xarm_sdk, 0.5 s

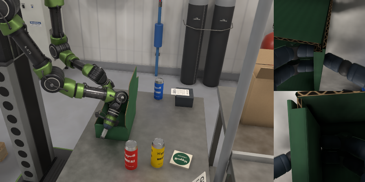R 423 -138 12, -39 -6 -92, -8 100 -4, 5, tips 0 -14 128, 12 8 128, -12 7 128. L 430 107 63, 41 -12 -90, 1 99 -13, 5, tips 0 12 127, 12 -9 129, -12 -10 129. Base. Camera 798 -1139 943, -16 84 -52, 98 19 1
right.set_servo_cartesian([423.1, -138.0, 12.4, -177.7, -23.3, -176.5])
right.set_gripper_position(31)
right.move_thumb(0.0, -14.0, 128.3)
right.move_index(11.5, 7.9, 127.5)
right.move_middle(-11.5, 7.4, 127.5)
left.set_servo_cartesian([430.4, 107.3, 63.1, -172.0, 24.1, -177.3])
left.set_gripper_position(32)
left.move_thumb(0.0, 12.5, 127.1)
left.move_index(11.5, -9.3, 128.9)
left.move_middle(-11.5, -9.5, 129.0)
base.move(0.0, 0.0, 0.0)

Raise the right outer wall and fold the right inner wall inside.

right.set_servo_cartesian([421.3, -138.0, -9.7, -179.7, -24.9, -176.6])
right.set_gripper_position(0)
right.move_thumb(0.0, 0.3, 119.9)
right.move_index(11.5, 1.8, 124.5)
right.move_middle(-11.5, 2.5, 124.5)
left.set_servo_cartesian([428.5, 109.1, 60.3, -172.1, 23.8, -177.3])
left.set_gripper_position(0)
left.move_thumb(0.0, 8.0, 125.0)
left.move_index(11.5, -2.4, 125.7)
left.move_middle(-11.5, -2.6, 124.9)
